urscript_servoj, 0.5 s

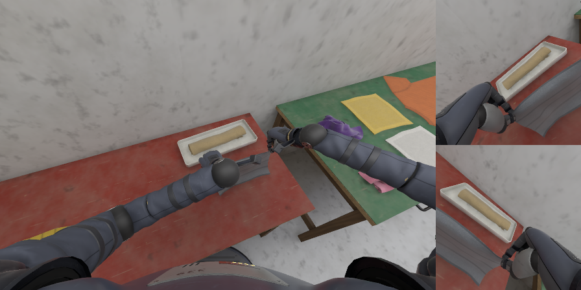R joints 45 55 -68 105 44 -47 31, 529 -215 974, 1 1 -100, 91 42 1, 0, tips 15 37 124, 17 48 125, 6 45 63, -10 43 56, -22 42 51. L joints 26 9 -64 110 -11 -108 78, 429 6 974, 1 1 -100, -94 -35 -2, 0, tips 15 -38 124, 17 -50 125, 7 -45 63, -10 -43 56, -22 -41 51. Torso joints 861. Base. Head 0 54. Camera 123 0 1564, 58 0 -81, 0 -100 0
servoj([0.7938, 0.9686, -1.1950, 1.8398, 0.7639, -0.8147, 0.5480]) # right
rq_move(255) # right
set_thumb([0.015, 0.037, 0.124]) # right
set_index([0.017, 0.048, 0.125]) # right
set_middle([0.006, 0.045, 0.063]) # right
set_ring([-0.010, 0.043, 0.056]) # right
set_little([-0.022, 0.042, 0.051]) # right
servoj([0.4537, 0.1578, -1.1112, 1.9153, -0.1950, -1.8933, 1.3665]) # left
rq_move(255) # left
set_thumb([0.015, -0.038, 0.124]) # left
set_index([0.017, -0.050, 0.125]) # left
set_middle([0.007, -0.045, 0.063]) # left
set_ring([-0.010, -0.043, 0.056]) # left
set_little([-0.022, -0.041, 0.051]) # left
set_torso([0.861])
set_base([0.000, 0.000, 0.0000])
set_head([0.0006, 0.9485])

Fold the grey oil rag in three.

servoj([0.7803, 0.9608, -1.1983, 1.8225, 0.7510, -0.7983, 0.5477]) # right
set_thumb([0.020, 0.075, 0.104]) # right
set_index([0.024, 0.013, 0.102]) # right
set_ring([-0.010, 0.042, 0.056]) # right
set_little([-0.022, 0.041, 0.051]) # right
servoj([0.4454, 0.1612, -1.1180, 1.8950, -0.1997, -1.8677, 1.3780]) # left
set_thumb([0.020, -0.075, 0.104]) # left
set_index([0.025, -0.013, 0.101]) # left
set_middle([0.007, -0.044, 0.063]) # left
set_little([-0.021, -0.041, 0.051]) # left
set_torso([0.906])
set_base([0.000, 0.000, 0.0001])
set_head([-0.0013, 0.9478])
